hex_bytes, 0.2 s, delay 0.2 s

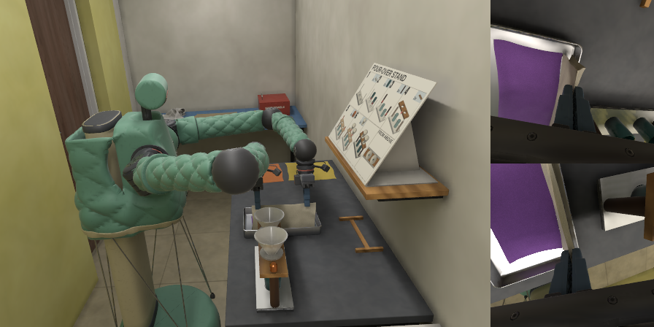R 11 677 1222, 0 97 -26, 1 -26 -97, 3. L 204 677 1226, 0 97 -25, 2 -25 -97, 2. Base. Camera 1626, -2 38 93, 100 6 0

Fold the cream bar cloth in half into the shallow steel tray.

80176084F7B9808803F2C8037598537B97EC7FAFFF800800800
